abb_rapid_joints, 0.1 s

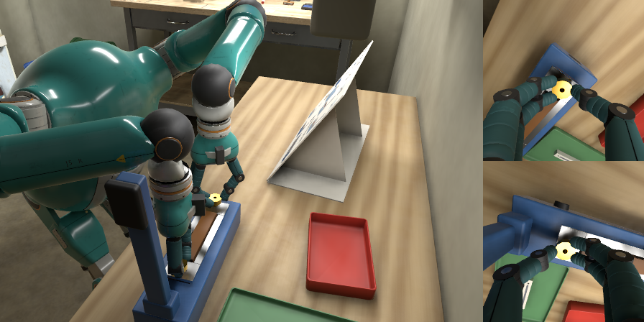R joints 129 79 -82 97 107 -95 -81, 537 -264 95, 0 0 -100, -60 80 0, 16, tips 0 -17 145, 12 16 146, -12 16 146. L joints 152 29 -100 78 -55 80 124, 485 -90 94, 0 0 -100, 63 78 1, 16, tips 0 17 145, 12 -16 146, -12 -15 146. Torso joints 325. Base. Camera 859 -596 588, -44 71 -55, 84 54 2
T_ROB_R: MoveAbsJ [129.4,79.4,-81.7,96.6,107.0,-95.3,-80.5], vmax, fine, tool0;
T_ROB_R: g_MoveTo 15.7;
T_ROB_R: Set_thumb [0.0,-16.6,145.1];
T_ROB_R: Set_index [11.5,16.4,146.2];
T_ROB_R: Set_middle [-11.5,16.1,145.8];
T_ROB_L: MoveAbsJ [152.1,29.3,-100.3,78.5,-54.9,79.5,124.3], vmax, fine, tool0;
T_ROB_L: g_MoveTo 15.9;
T_ROB_L: Set_thumb [0.0,17.3,144.8];
T_ROB_L: Set_index [11.5,-16.1,146.1];
T_ROB_L: Set_middle [-11.5,-15.2,145.7];
Set_torso [325.4];
Set_base [0.0,0.0,0.0];

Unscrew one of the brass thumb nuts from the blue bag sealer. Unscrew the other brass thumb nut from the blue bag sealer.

T_ROB_R: MoveAbsJ [129.8,79.4,-82.2,96.6,107.2,-95.0,-101.2], vmax, fine, tool0;
T_ROB_R: g_MoveTo 0.7;
T_ROB_R: Set_thumb [0.0,-9.1,142.6];
T_ROB_R: Set_index [11.5,10.9,144.2];
T_ROB_R: Set_middle [-11.5,10.6,143.8];
T_ROB_L: MoveAbsJ [154.2,29.0,-103.3,78.6,-52.0,77.8,143.6], vmax, fine, tool0;
T_ROB_L: g_MoveTo 1.0;
T_ROB_L: Set_thumb [0.0,10.9,142.4];
T_ROB_L: Set_index [11.5,-10.1,144.1];
T_ROB_L: Set_middle [-11.5,-10.2,144.2];
Set_base [-0.1,0.1,0.0];
